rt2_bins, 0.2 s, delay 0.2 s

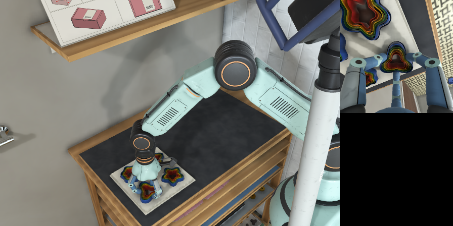R 378 378 905, 0 0 -100, -50 86 0, 49, tips 0 -32 146, 28 16 146, -29 16 146. Base. Camera -255 777 1823, 61 -49 -62, -64 -77 -3

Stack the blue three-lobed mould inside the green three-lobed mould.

0 128 128 128 128 128 128 155 128 125 128 132 130 128 125 129 128 128 128 128
